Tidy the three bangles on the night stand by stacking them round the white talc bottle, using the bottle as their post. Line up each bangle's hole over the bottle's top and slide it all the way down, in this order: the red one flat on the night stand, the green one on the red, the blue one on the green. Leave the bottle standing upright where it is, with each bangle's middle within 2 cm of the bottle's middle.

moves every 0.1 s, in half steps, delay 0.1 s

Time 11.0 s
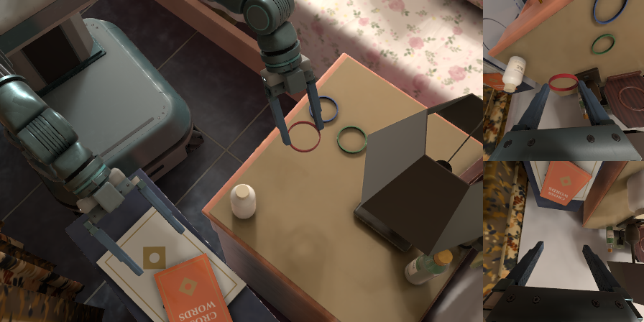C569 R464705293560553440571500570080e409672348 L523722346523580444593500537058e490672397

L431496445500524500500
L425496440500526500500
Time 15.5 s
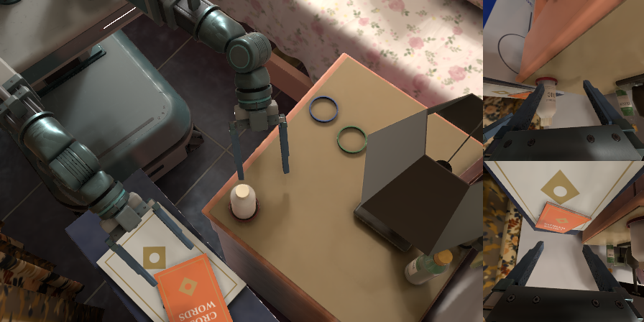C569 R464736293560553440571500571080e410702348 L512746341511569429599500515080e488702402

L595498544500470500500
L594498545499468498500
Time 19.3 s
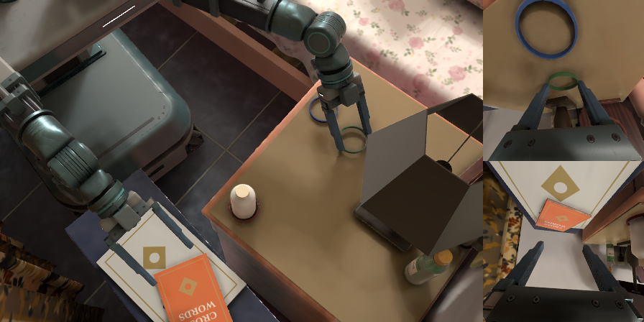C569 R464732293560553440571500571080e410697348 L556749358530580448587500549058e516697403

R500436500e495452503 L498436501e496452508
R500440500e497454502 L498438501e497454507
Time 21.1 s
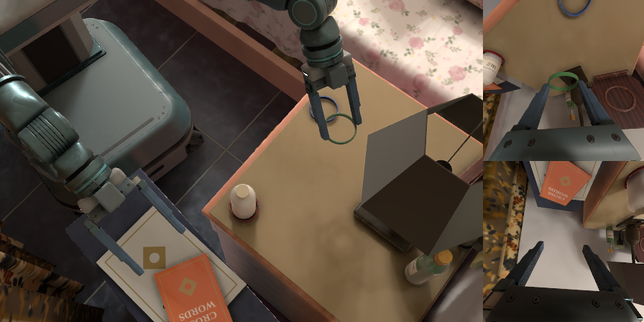C569 R464705293560553440571500570080e410672348 L540722348523580445593499538058e504672396

L403496443498522501500
L403496443499522498500
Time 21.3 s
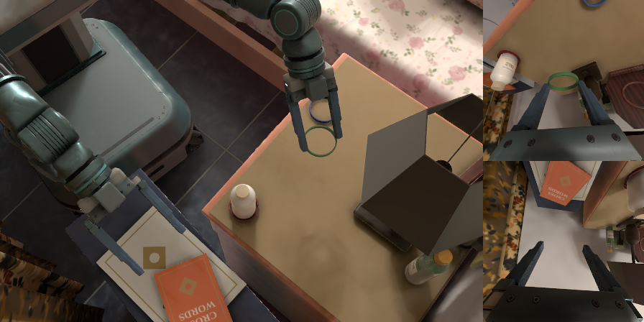C569 R464705293560553440571500570080e410672348 L530722342518580443595500531058e497672392

L403498443500522500500
L402498446500520500500
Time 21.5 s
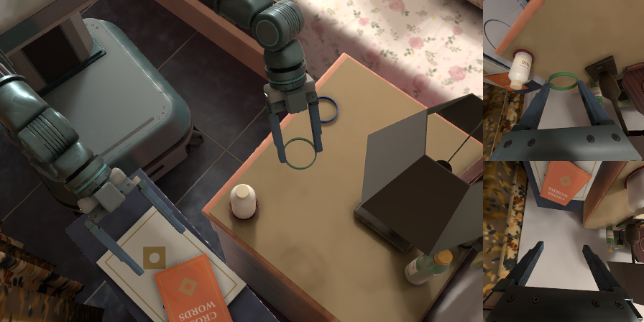C569 R464705293560553440571500570080e410672348 L517722335513580442598499521058e491672388

L409498449498520501500
L418496454498518501500
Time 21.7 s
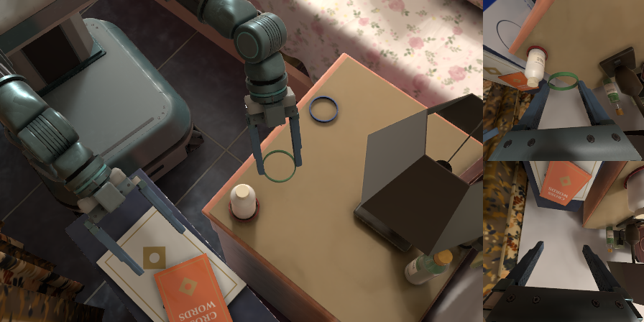C569 R464705293560553440571500570080e410672348 L510722330510580441599499516058e485672385

L436496464498514501500
L453498474498510501500
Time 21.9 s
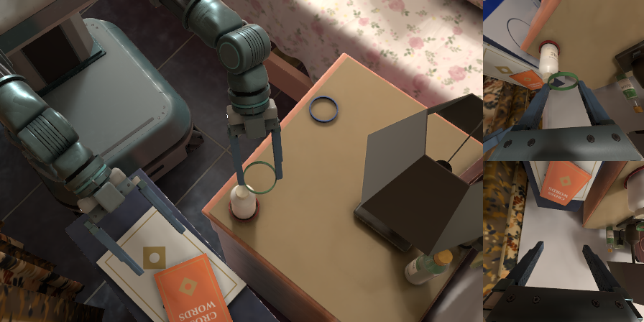C569 R464705293560553440571500570080e410672348 L500722325506580440600500509058e481672382

L474498486500506500500
hold
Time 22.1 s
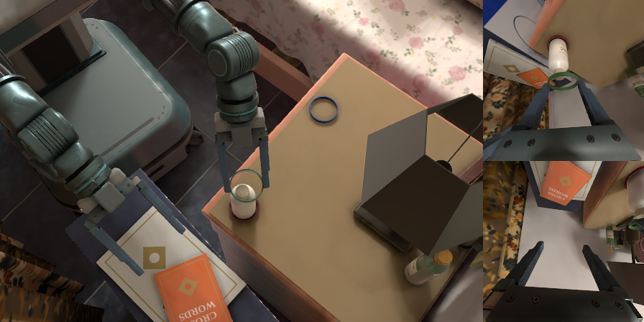C569 R464705293560553440571500570080e410672348 L497722323504580440600500507058e480672380

hold
hold
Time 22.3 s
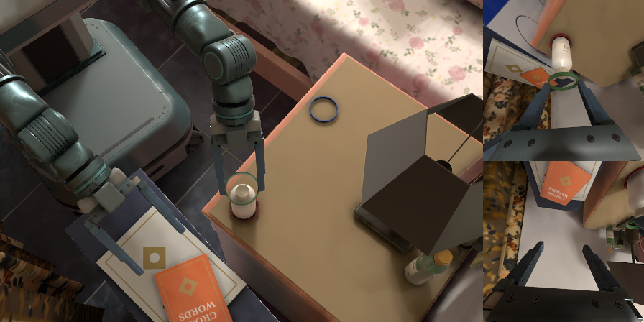C569 R464705293560553440571500570080e410672348 L497722323504580440600500506058e479672380

hold
R498498501
R498506501e497510499 L499504503e501510502
R498518501e497522499 L498518501e501522502
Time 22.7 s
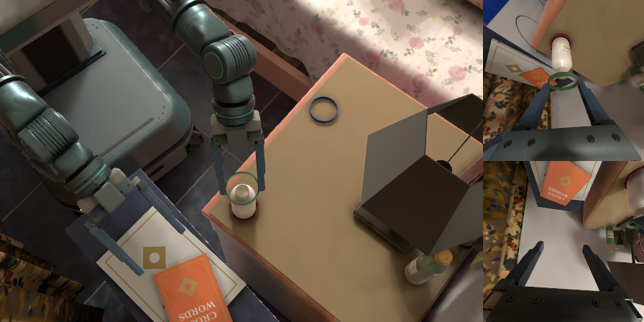C569 R464706293560553440571500570080e410672348 L497722323504580440600500506058e479672380

R498534501e500536500 L498536501e502536499
R498548501e502544499 L500548500e502544496
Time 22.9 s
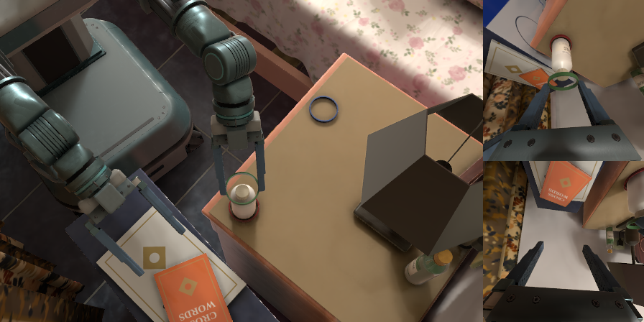C569 R464708293560553440571500571080e410676348 L497725323504580440600500506058e479676380

R498558501e504548495 L500558500e503548493
R500556500e504546495 L498556501e503546493
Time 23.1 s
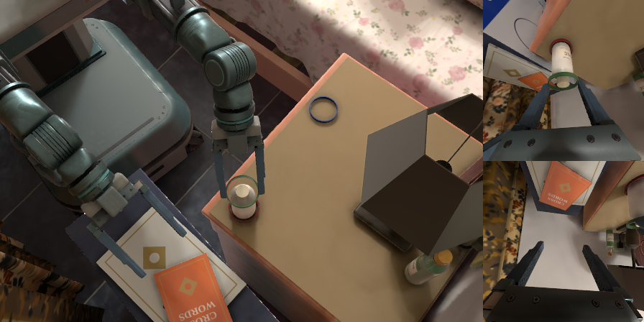C569 R464714293559554440571500570080e410681348 L497730323504581441600500506058e480681380

R500552500e502546499 L498552501e501546497
R499548503e500546500 L498550501e500546500
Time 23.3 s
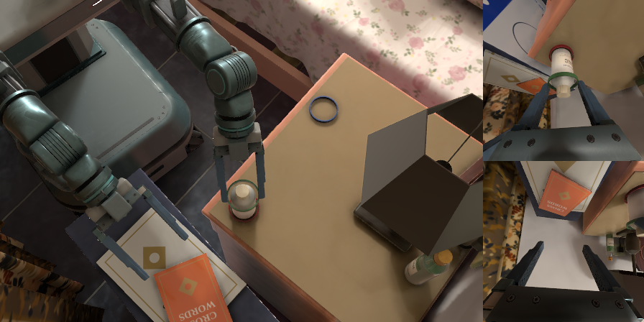C569 R464719292559555441571500571080e410686347 L497736323504581442600500506058e480686379

R499546503e498546501 L500548500e500546500
R498548501e500546500 L498550501e500546500
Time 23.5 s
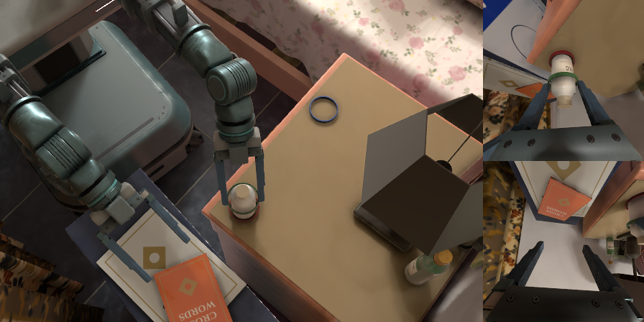C569 R464724293559555441571500571080e410691347 L497741323504581442600500506058e480691379

R498548501e499546498 L499550503e500546500
R498542501e498546501 L498542501e501546504
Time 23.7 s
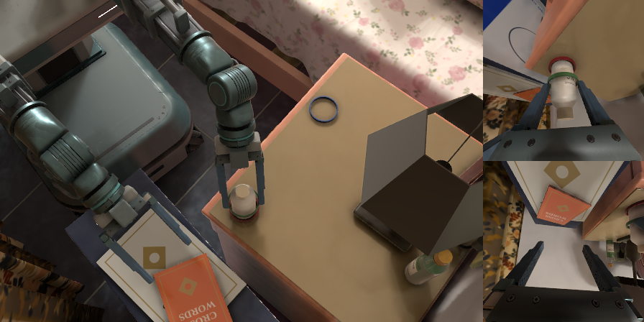C569 R464730293559555441571500571080e410696347 L497747323504581442600500506058e479696379

R500528500e497538502 L500530500e500538507
hold
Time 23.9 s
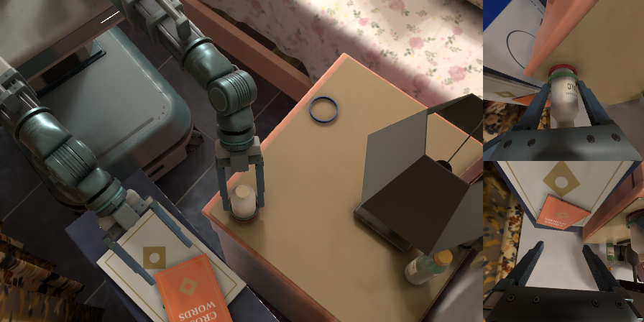C569 R464734293560553440571500571080e410700348 L497751323504580440600500507058e479700380

hold
hold
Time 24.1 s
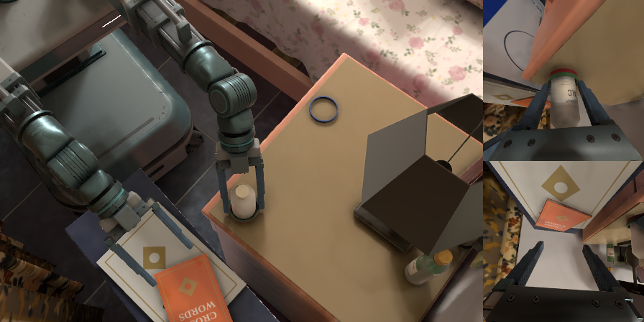C569 R464734293560553440571500571080e410701348 L497751323504580440600500506058e479701380

hold
L498498501500500500522
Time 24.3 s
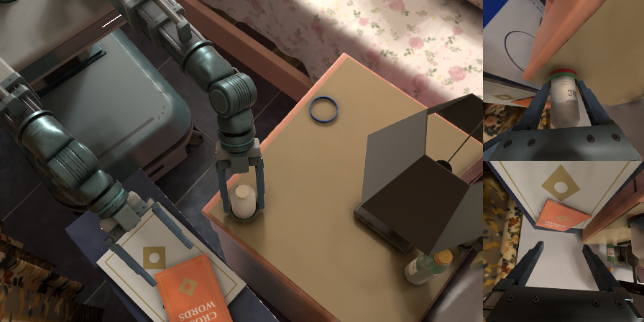C569 R464734293560553440571500570080e410701348 L497751323504580440600500507058e479701380

hold
hold
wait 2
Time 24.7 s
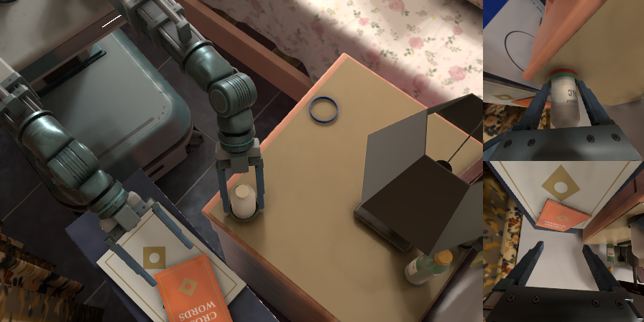C569 R464734293560553440571500570080e410701348 L497751323504580440600500507068e479701380

hold
hold
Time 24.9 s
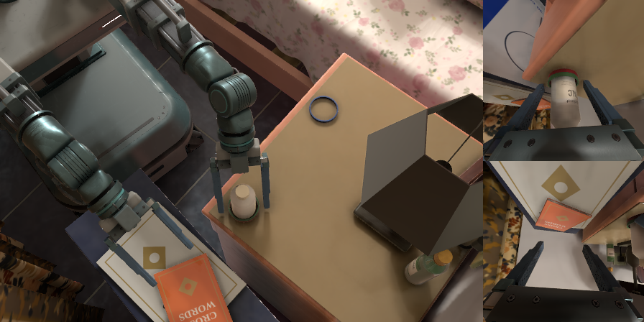C569 R464734293560553440571500570080e410701348 L497751323504580440600500506080e479701380

L499490516494500499500
L497478538484500499500
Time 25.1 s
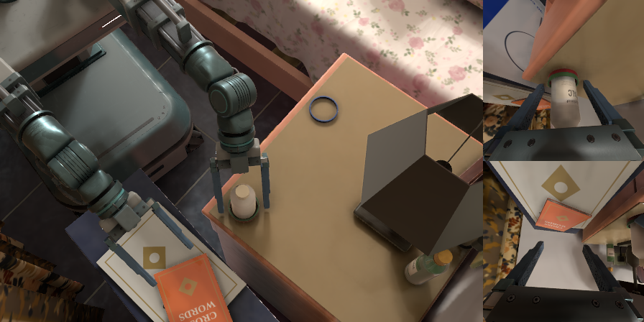C569 R464734292560553440571500571080e410701348 L497751324504579439600500506080e479701382

L507468560480498499500
L527466574477496499500
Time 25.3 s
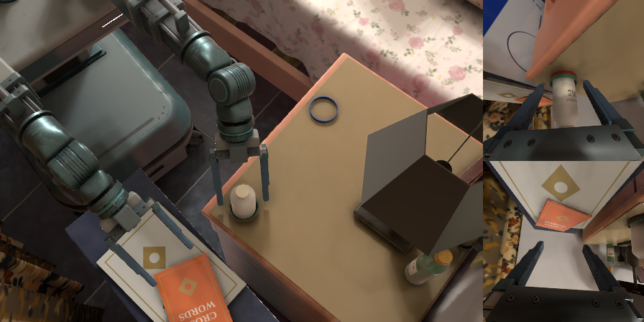C569 R464734293560553440571500571080e410701348 L497748330505575434600500507080e478701390

L548474576483492497500
L564484575492486498500
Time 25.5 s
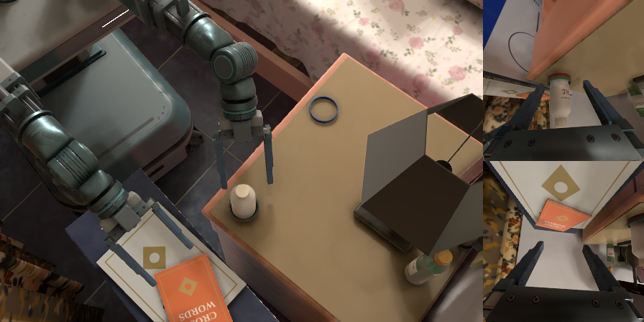C569 R464734293560553440571500571080e410701348 L502745338507570429600500509080e480701400

L574494573497478499500
L578498575500472500500
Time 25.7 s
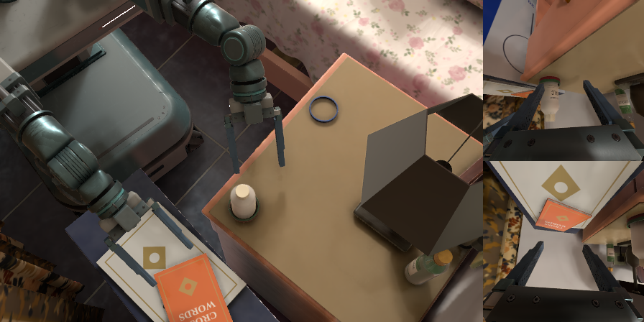C569 R464734293560553440571500571080e410701348 L512744347514569429598500519080e483701406

L575498577500470500500
L573498578500468500500
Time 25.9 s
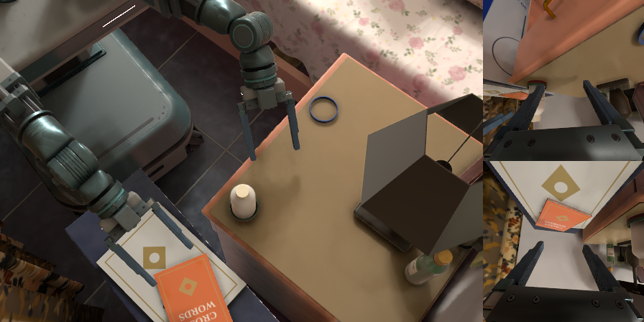C569 R464734293560553440571500571080e410701348 L518744353519569430596500527080e486701411

L573498581502468499500
R498498501 L571498582502470499500
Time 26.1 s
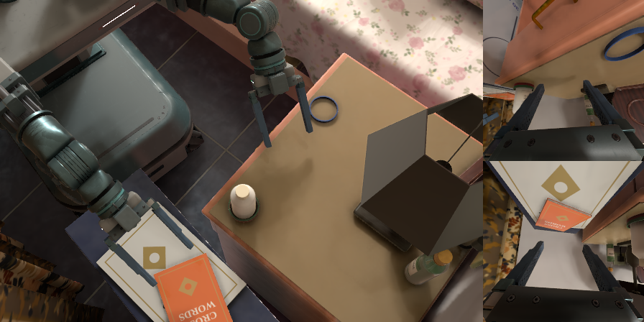C569 R464734293560553440571500571080e410701348 L525744362527569433593500538080e487701416

L566498578500476500500
L561498572500482500500
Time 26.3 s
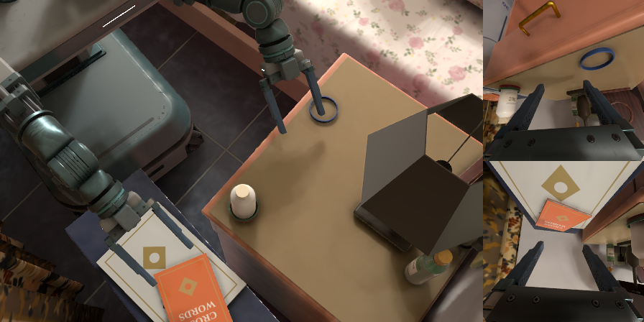C569 R464734293560553440571500571080e410701348 L533744370533569436589500546080e490701421

L551498560502490499500
L537498547502494499500
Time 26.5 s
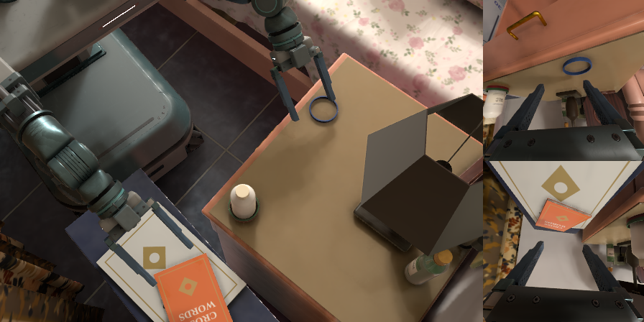C569 R464734293560553440571500571080e410701348 L538744376535569437587500549080e493701426

L522498529
hold
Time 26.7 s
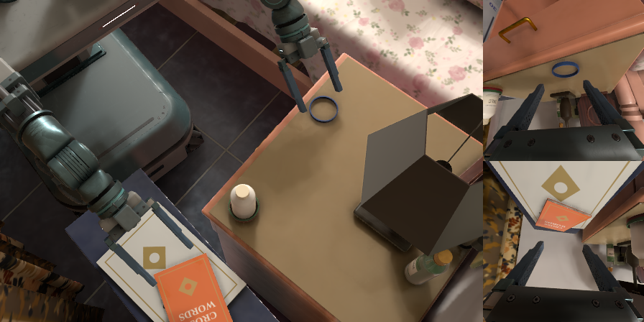C569 R464734293560553440571500571080e410701348 L541744380536569438586500551080e495701428

hold
hold
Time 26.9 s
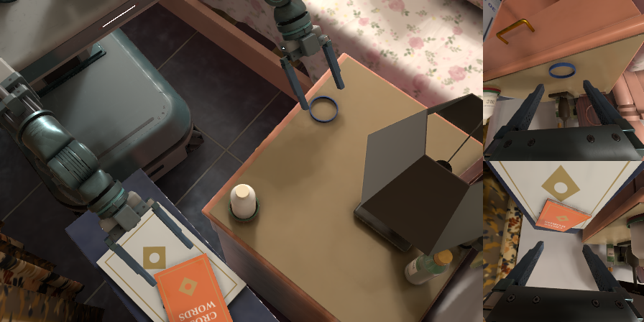C569 R464734293560553440571500570080e410701348 L541745380536570438586500551080e496701428

hold
L503510493507500503500
L505522487515500507500
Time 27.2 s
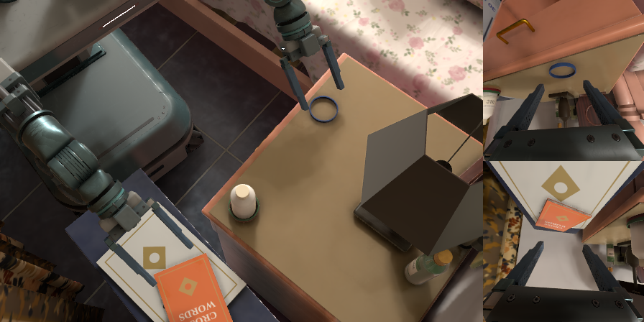C569 R464734293560553440571500571080e410701348 L541745380536570438586500551080e496701427

L509530484520500511500
L507530488518500512500
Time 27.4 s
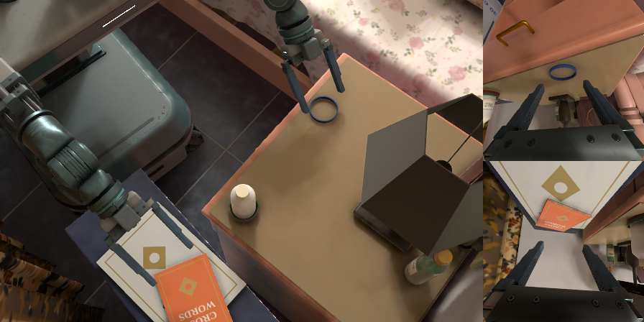C569 R464734293560553440571500570080e410701348 L542748378534575443586499551080e499701423

L504524492517500510500
L502516496512500507500
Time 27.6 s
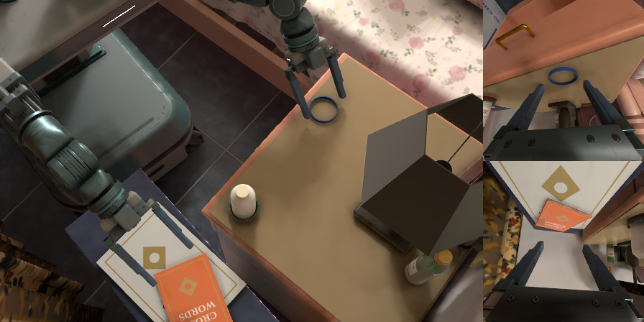C569 R464734293560553440571500570080e410701348 L543751377531580448586500551080e502701419

L499508498507500503500
hold
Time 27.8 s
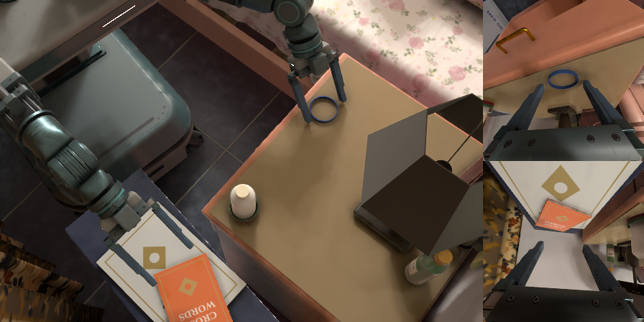C569 R464734293560553440571500570080e410701348 L543753376529582451586500551080e503701418

L498498501500500500500
L500498500500500500475
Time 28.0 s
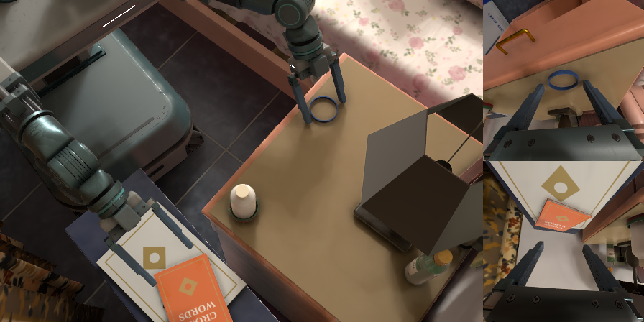C569 R464734293560553440571500570080e410701348 L543753376529583452586499551080e503701418

hold
hold
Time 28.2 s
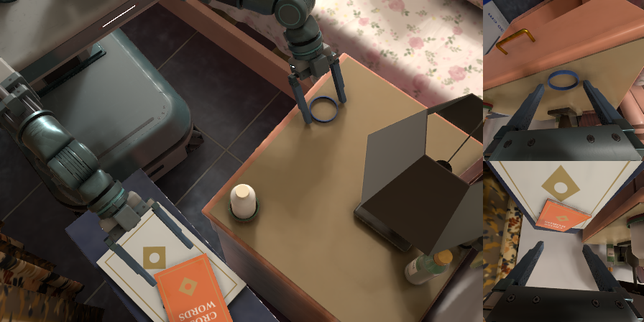C569 R464734293560553440571500570080e410701348 L543753376529583452586499551080e503701417

hold
hold
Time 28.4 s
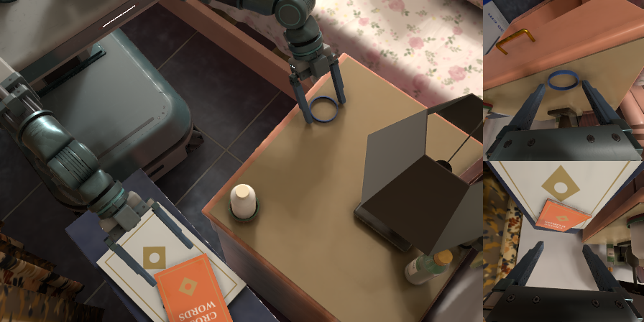C569 R464734293560553440571500570080e410701348 L543753376529583452586499551062e503701417

hold
hold
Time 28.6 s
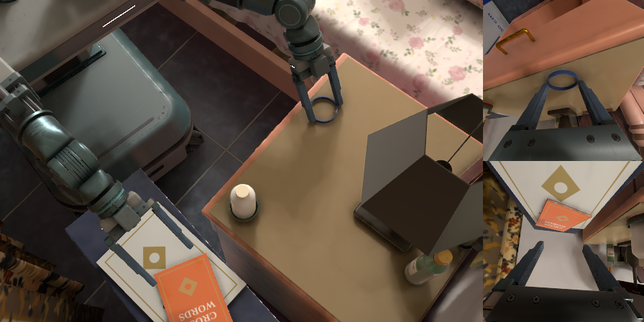C569 R464734293560553440571500570080e410701348 L543753376529583452586499551061e503701417

L498498501498500501493
hold
hold
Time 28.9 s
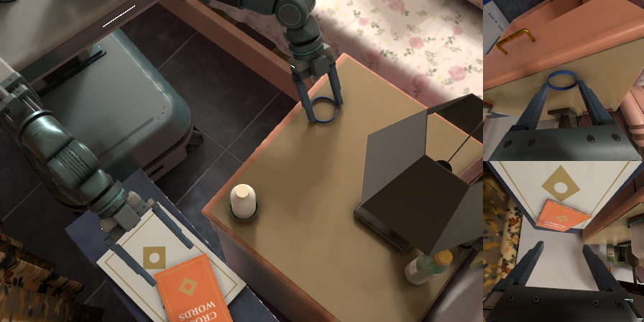C569 R464734293560553440571500570080e410701348 L543753376528583451586500551061e503701418

R498496501 L498496501
R498490501e500494500 L498490501e498494501
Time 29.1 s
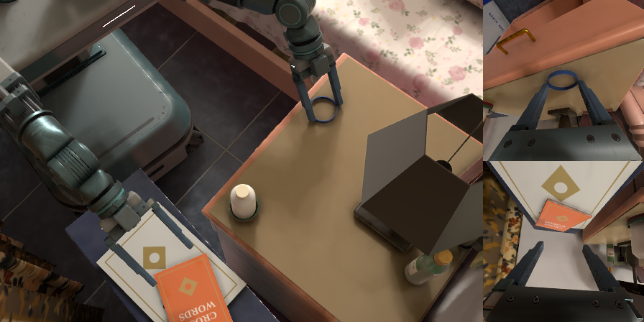C569 R464734293560553440571500570080e410701348 L543753376528583451586500551061e503701418

R498476501e500480500 L500476500e500480500
R500460500e500464500 L500460500e500464500
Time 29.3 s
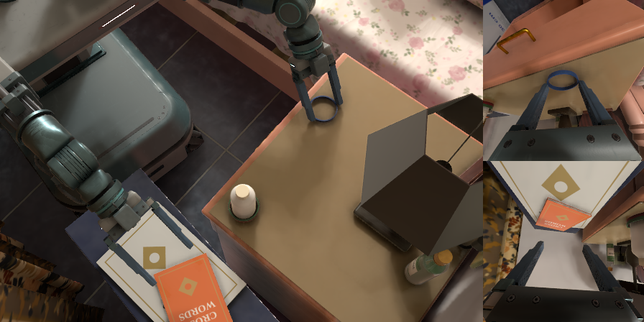C569 R464733293560553440571500570080e409699348 L543751376528583451586500551061e503699418

R500448500e498456501 L498448501e497456502
R498438501e497452502 L498438501e495452506
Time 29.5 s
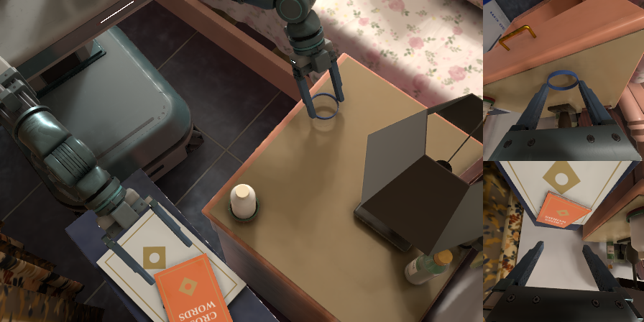C569 R464728293560553440571500570080e410694348 L543746376528583451586500551061e503694418

R498436501e495454503 L498436501e495454506
R498444501e497454502 L500442500e497454502
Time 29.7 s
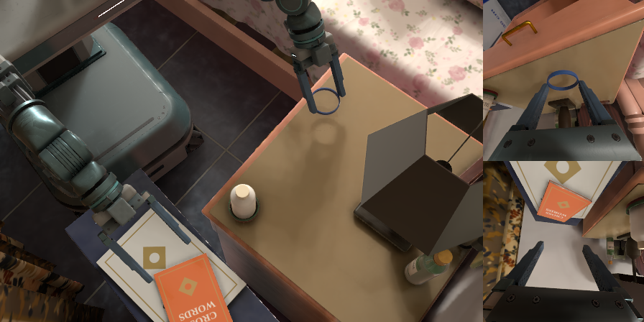C569 R464722293560552439571500571080e409689348 L543741377529582450586500551061e503689419

R500446500e500454500 L500444500e500454500
R498444501e498454501 L500442500e498454501
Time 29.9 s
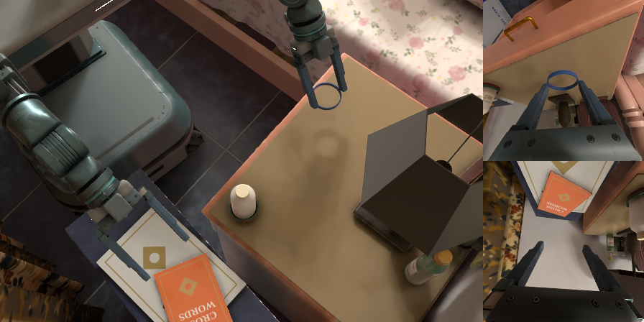C569 R464716293560552439571500571080e409684348 L543734376529582450586500551061e503684418

R498444501e498454501 L498442501e497454502
R498444501e498454501 L498442501e498454501
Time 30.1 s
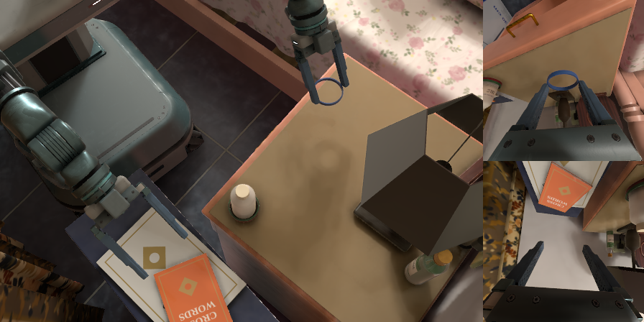C569 R464712293561552439571500571080e409679348 L543730376529581450586500551061e503679419

R500448500e500454500 L498446501e499454498
R498458501e502454496 L498456501e503454493
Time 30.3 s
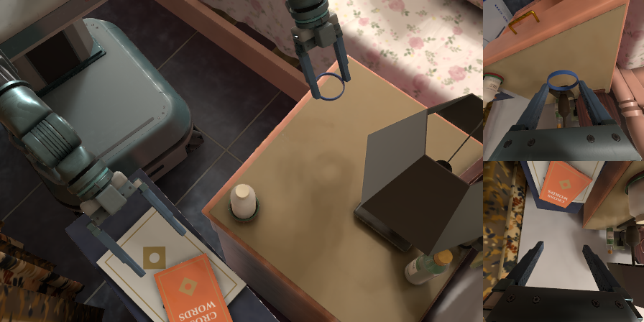C569 R464707293560552439571500570080e409674348 L543726377529582450586500551061e503674419

R498472501e502468496 L500470500e503468493
Le501488497
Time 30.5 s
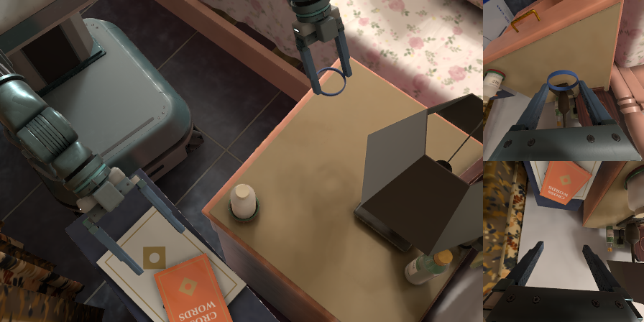C569 R464703293560553440571500571080e410670348 L543722376528583451586500551061e503670418

L498498501
hold
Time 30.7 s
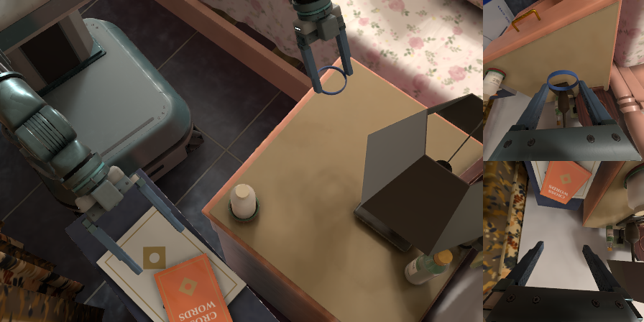C569 R464704293560553440571500570080e410670348 L543722376528583451586500551061e503670418

hold
hold
L480498478500506500500
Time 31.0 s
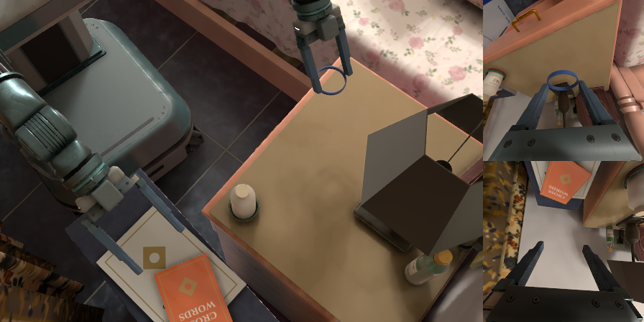C569 R464704293560553440571500570080e410670348 L543722376528583451586500550061e503670418

L457498452500512500500
L439498428501518497500
